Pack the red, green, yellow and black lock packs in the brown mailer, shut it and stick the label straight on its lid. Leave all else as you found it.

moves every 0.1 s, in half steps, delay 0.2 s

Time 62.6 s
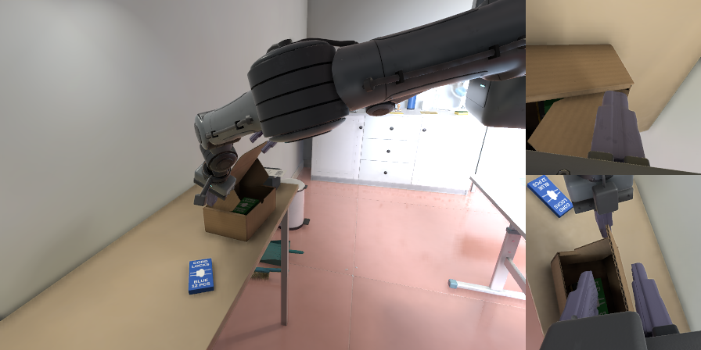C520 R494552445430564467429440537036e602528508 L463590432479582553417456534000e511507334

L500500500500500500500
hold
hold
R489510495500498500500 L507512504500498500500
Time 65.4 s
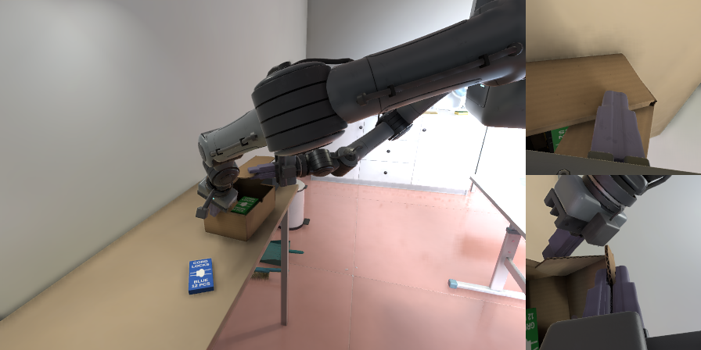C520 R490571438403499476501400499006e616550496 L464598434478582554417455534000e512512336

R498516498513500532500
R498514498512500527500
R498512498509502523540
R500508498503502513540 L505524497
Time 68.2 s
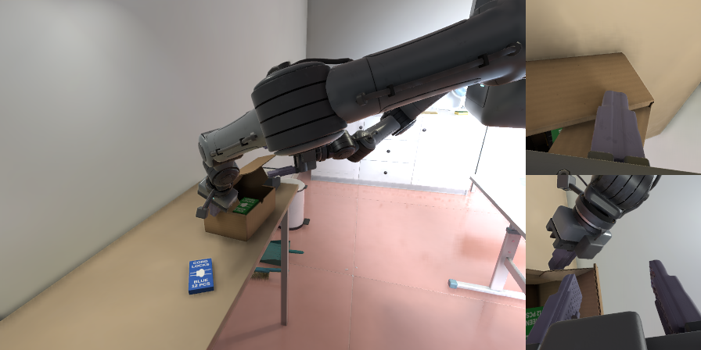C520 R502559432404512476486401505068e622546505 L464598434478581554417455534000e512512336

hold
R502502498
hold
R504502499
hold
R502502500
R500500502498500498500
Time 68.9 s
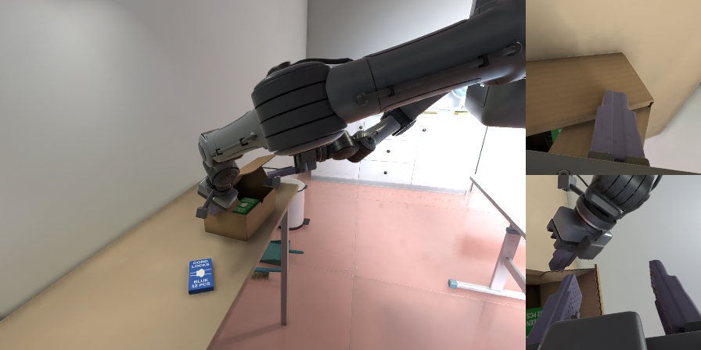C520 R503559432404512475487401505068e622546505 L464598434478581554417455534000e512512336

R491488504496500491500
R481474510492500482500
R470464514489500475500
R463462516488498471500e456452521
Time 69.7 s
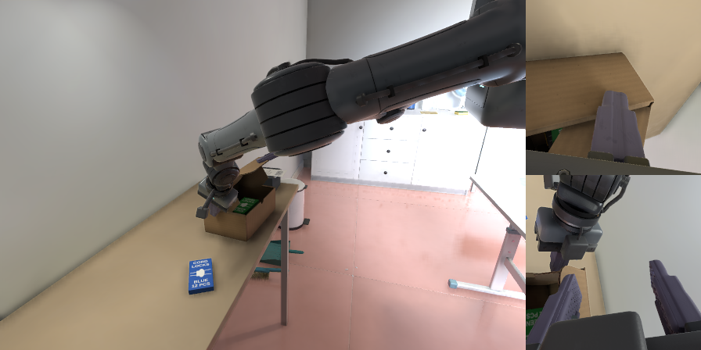C520 R490551438411536472458411518068e610534509 L464598434478581554417455534000e512512335

R486530507492500480500
R504542499494500482500
R513544497495500485500
R513540495495500487500
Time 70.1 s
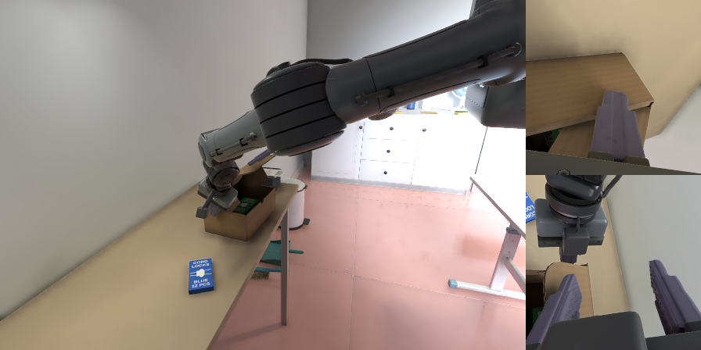C520 R485557439418548469444420523068e604533506 L464598434478581554417455534000e512512336

R509550496494500488500
R504560499496500491500
R495560503498500491500
R486556507498500489500
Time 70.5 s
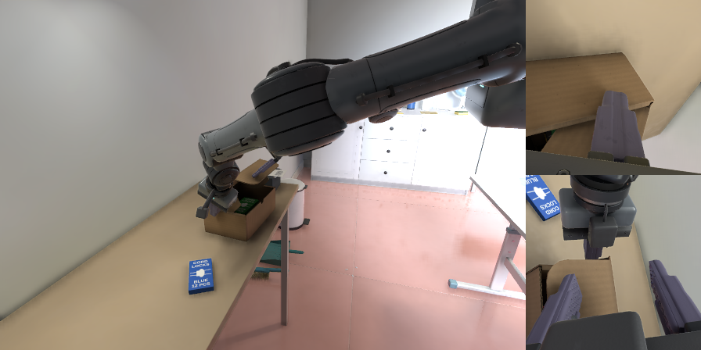C520 R487568439422554467438426527068e605535504 L464598434478581554417455534000e512512336

R479550510495500485500
R479540510492500480500
R486522507495500487500
hold
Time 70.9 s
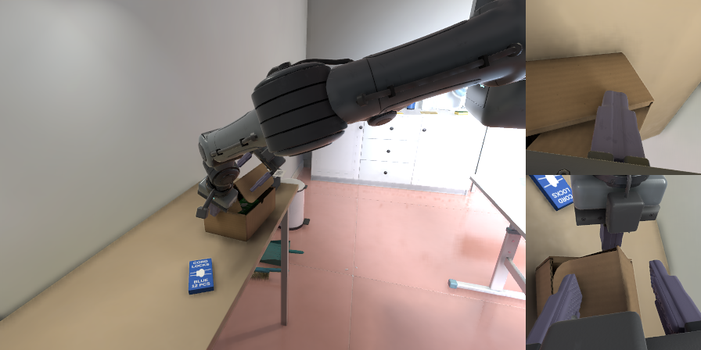C520 R483578440429561464429436529068e600535500 L464598434478581554417455534000e512512336

hold
hold
R498510502499502496486
R497518503496500489500
R497520503494500488500
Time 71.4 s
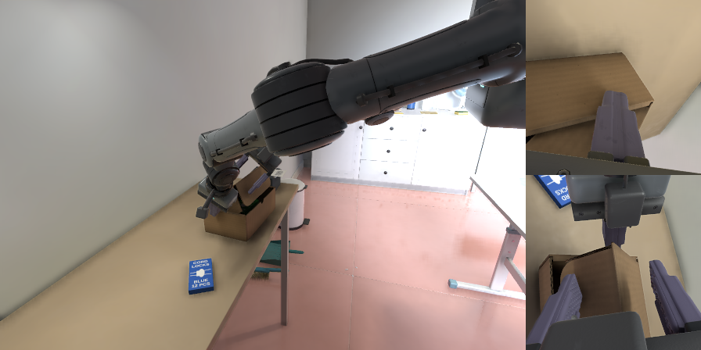C520 R482579441431562464428438530068e598535499 L464598434478581554417455534000e512512336

R497518503496500489500
R500522502497500487500
R502524502495502485500
R506526499495502487500
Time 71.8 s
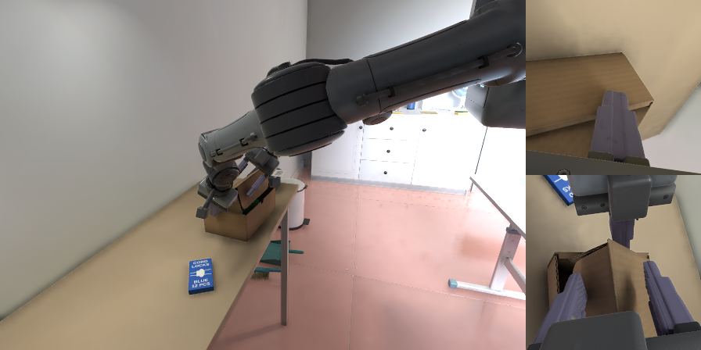C520 R482583441437567461422446532054e595534496 L464598434478581554417455534000e512512336

R506524499496500489500
R506522499496500491500
R508518500499500496508
R524512493500500498500
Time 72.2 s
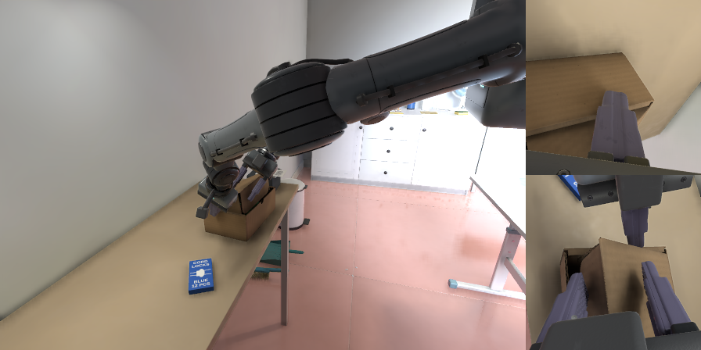C520 R483588440445572458417456535054e592533493 L464598434478581554417455534000e512512336

R540512487
R542524485503500503500e531518517
R534536487503500507500
R525542491503498505500
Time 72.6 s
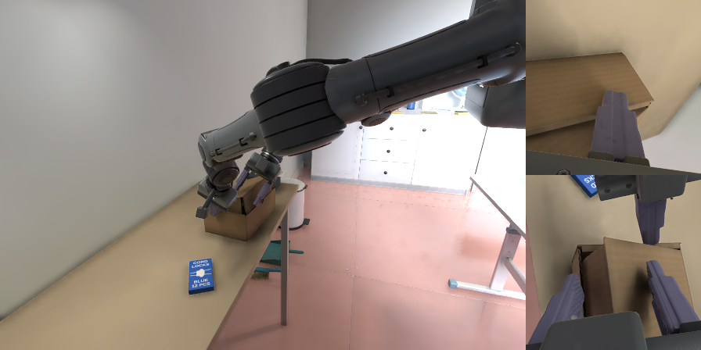C520 R488591439445572458417457535063e597536496 L464598434479582554417456535000e512512335

R516540493502498502500
R509536496500500502500
R507532497
R504520499
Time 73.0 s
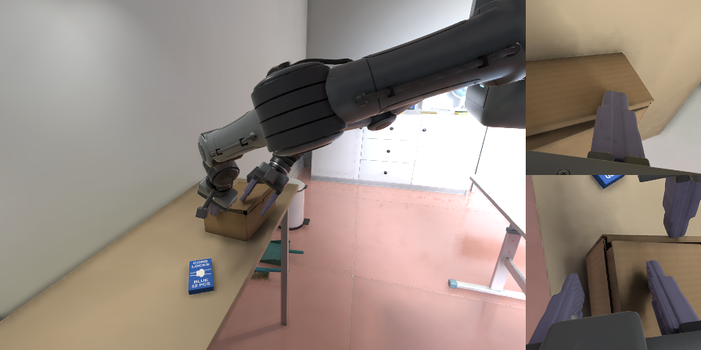C520 R491598437442570459419453534063e600540495 L464598434478582554417455535000e512512336

hold
hold
R509490506507502497500 L502502490493494496500
R511470515513506497500 L500482490490488491500
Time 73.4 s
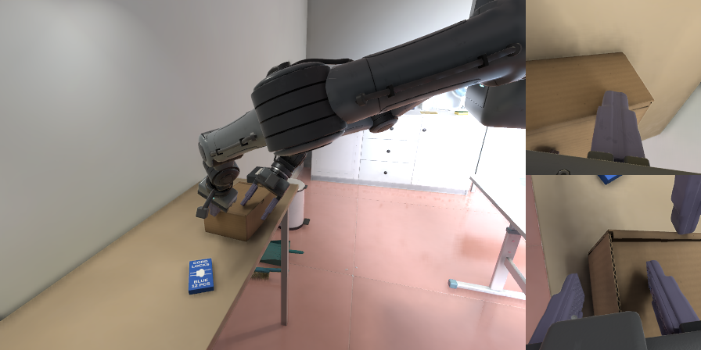C520 R491600437441569459419452534063e601541495 L464598434478581554417455534000e512512336

R513462532516508500500 L500474498491484488500
R517476551518510502500 L498470508494480482500
R527498572520510502500 L507474524499478477500
R540514587522512503486 L516476538504480474500e499488541
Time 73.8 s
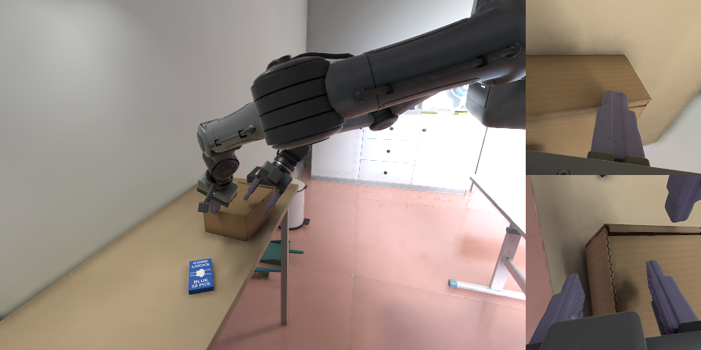C520 R494595443440573469421449533062e604538500 L464594433480586547411464528000e511509339

R544514596523512505500 L516478537508484473500
R543510598523512507500 L512480529512486474500
R541506598522512511500 L507482522514488474500
R543504598522512513500 L508482520514492474500
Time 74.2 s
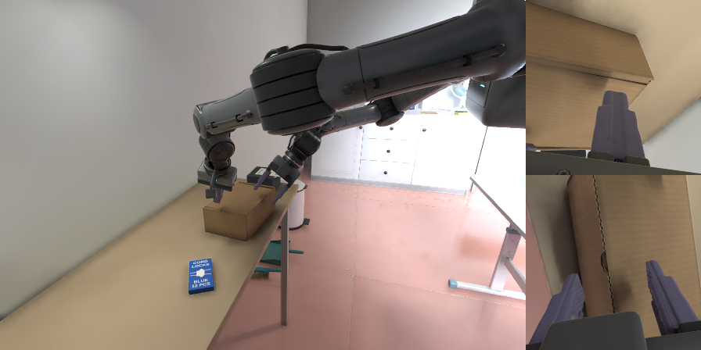C520 R502597462435575487425441530062e616537510 L467588441491587549403482514000e511508346

R543502600521512515500e568480542 L508486518513494478500
R540504602521512515500 L505490513512496484500
R540502602520512519500 L501494506
R541502598520510521500 L500498502502500498500
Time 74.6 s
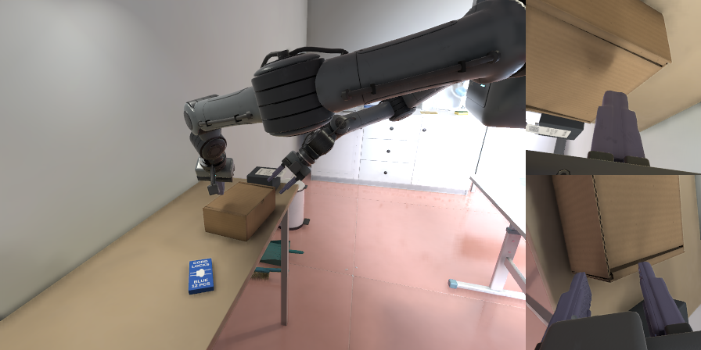C520 R512597484428569506435429526048e631533519 L469585445502582557400498507000e512509348

R541498600521510523500
R538494595520510527500
R535494580517508524500
R527496562514506520500
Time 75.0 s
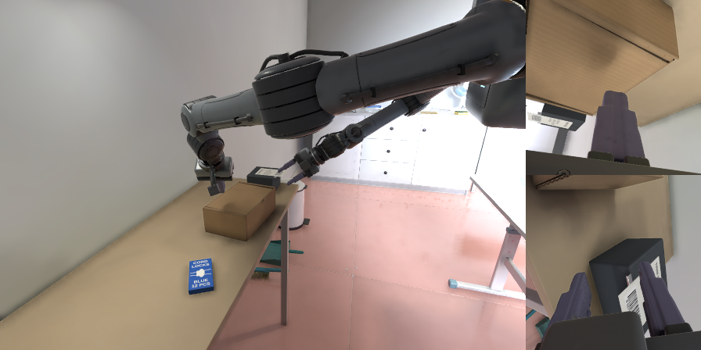C520 R521597506419554521449416518048e645531523 L469584445504581559400500506000e512510348

R513496534508504512500
hold
hold
hold
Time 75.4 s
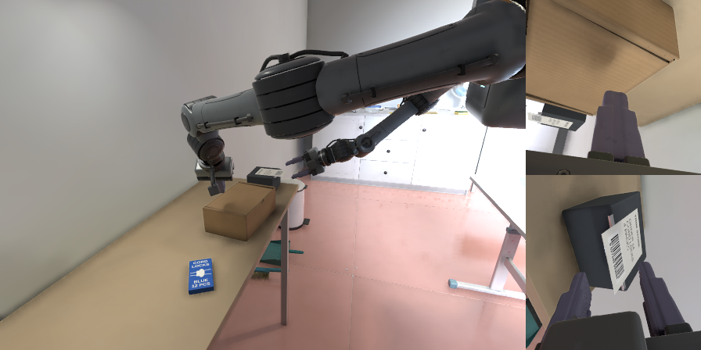C520 R526596517414542528460409513048e649531523 L469584445504581559400500506000e512510348

R500502500
hold
hold
R498500500
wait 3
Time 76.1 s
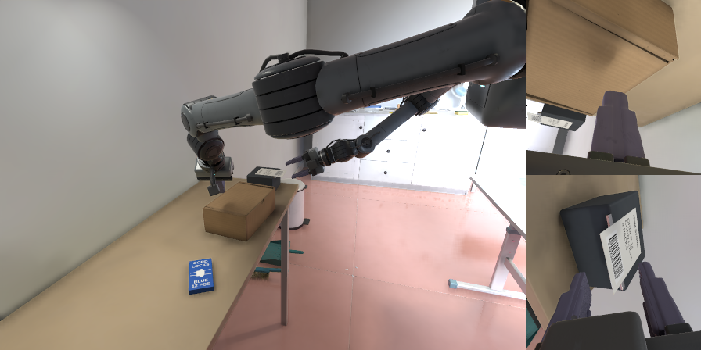C520 R525596517414542529460409513048e649531523 L469584445504581559400500506000e512510348

R480508506e480502498
R461514510500502500472
R454510512
R463506510
R480502508
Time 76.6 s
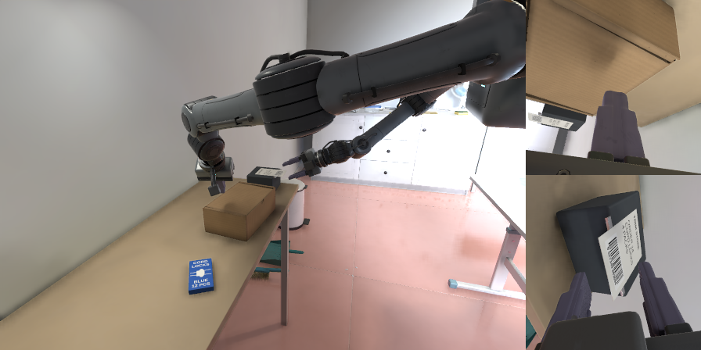C520 R520598519414542529460409513048e643533521 L469584445504581559400500506000e512509348

hold
hold
R502500500500500500480
hold
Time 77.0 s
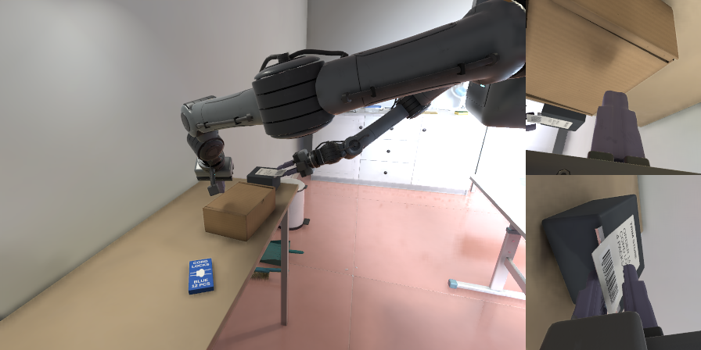C520 R516599520414542529460409513020e641533521 L469584445504581559400500506000e512509348

hold
hold
R500502500
R494490501
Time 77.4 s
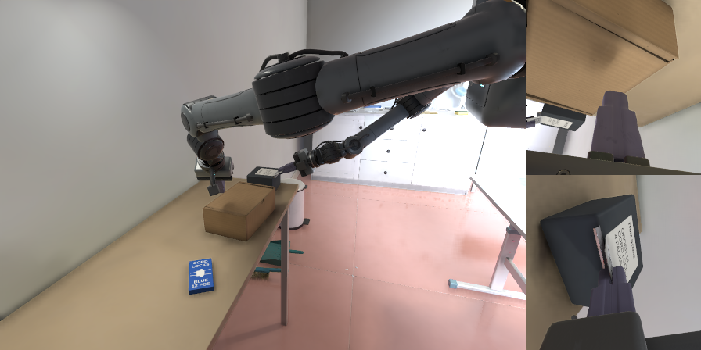C520 R516598520414542529461409513000e641533521 L469584445504581559400500506000e512509348

R487478503
R478468507
R471464510
R476464507 L498498500
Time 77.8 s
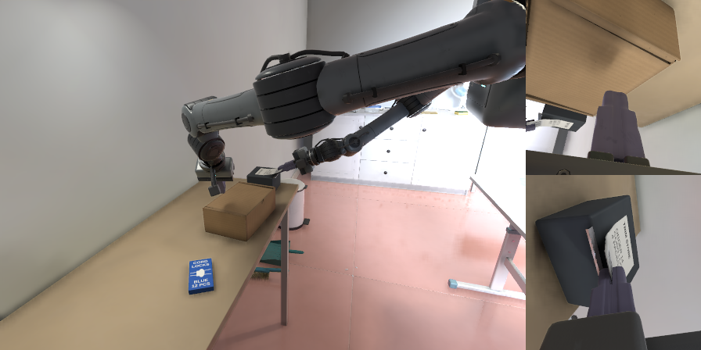C520 R514594521414542529460409513000e640532522 L469585445504581559400500506000e512509348

R482460506
R484442507
R482428498
R477442468499500496500e482480508
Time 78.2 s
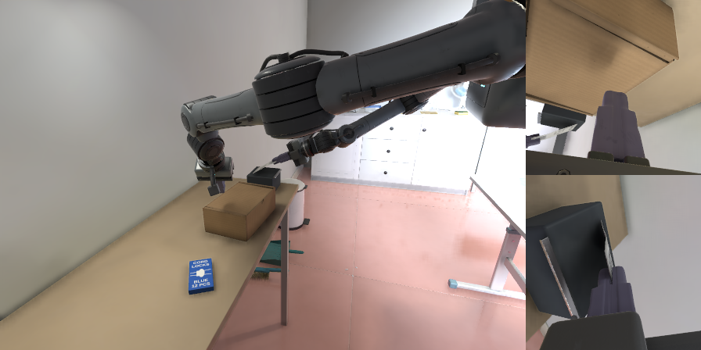C520 R509584522414542529460409513000e639529523 L469584445504581559400500506000e512509348

R470464434495502493500
R465482410496504491500
R465492400496504491500
R465492400496504491500
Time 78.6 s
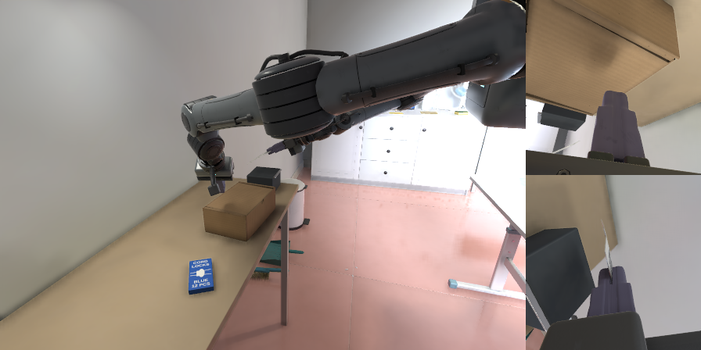C520 R503575510417547530456412516000e632528523 L469584445504581559400500506000e512509348

R467492400496504491500
R467494400498504491500
R466494398496504491500
R466494398496504491500
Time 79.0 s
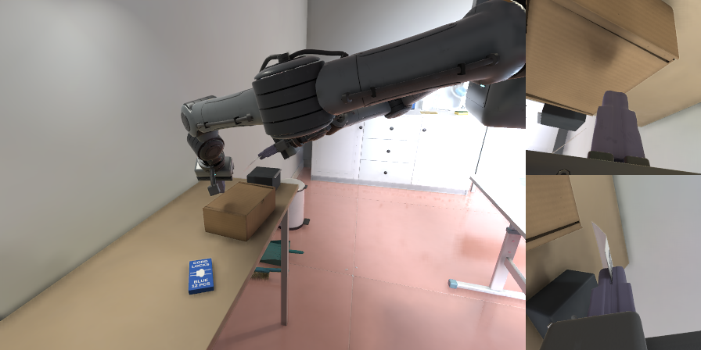C520 R496574488421553531451415520000e618534514 L469584445504581559400500506000e512509348

R467496402496504489500
R471500409496504491500
R477510419497504493500
R490530444499502496500
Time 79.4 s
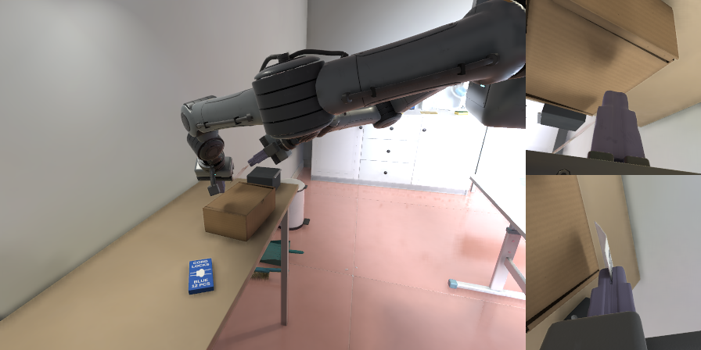C520 R488573466426560531446420524000e604540499 L469584445504581559400500506000e512509348

R503548468
R512560484500500498500
R514562493
R513560495
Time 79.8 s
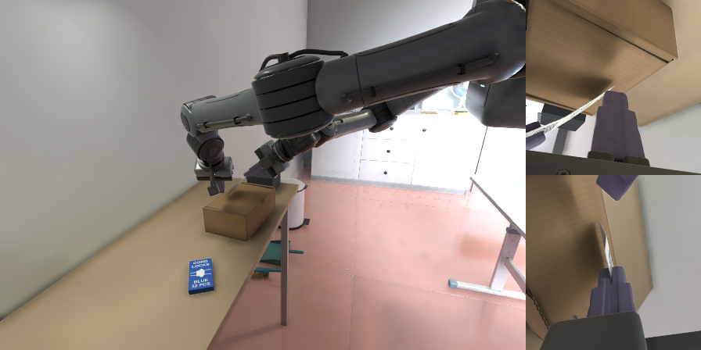C520 R488582457428561532444421525000e599540494 L469584445504581559400500506000e512509348

R512552494
R507530497
R502510498
hold
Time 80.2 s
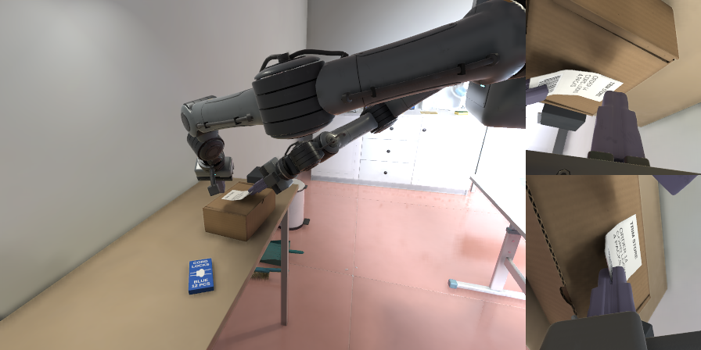C520 R490593456428561532444421525000e599541493 L469584445504581559400500506000e512509348

hold
hold
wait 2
R500498500
hold
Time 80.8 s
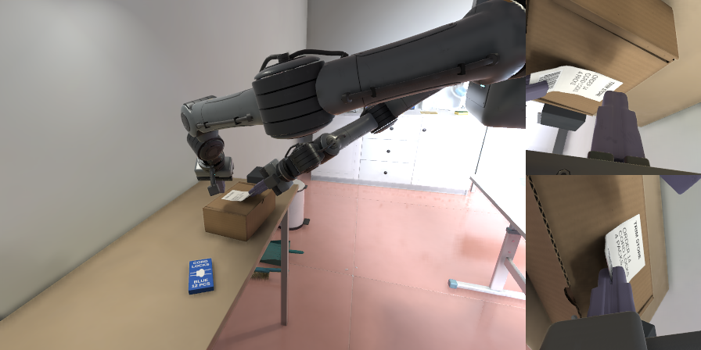C520 R490593456428562532444421525000e599541493 L469584445504581559400500506000e512509348

hold
hold
R500506500 L514504522
R500510500 L527510545
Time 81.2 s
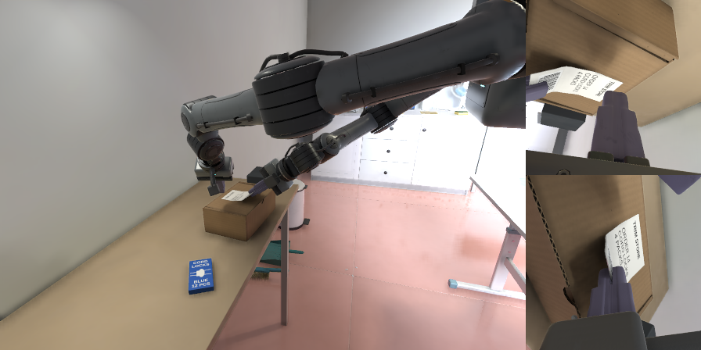C520 R490593456428562532444421525000e599541494 L469584445504581559400500506000e512509348

L538514566500502498500
L541516571
L533524555
L520534531
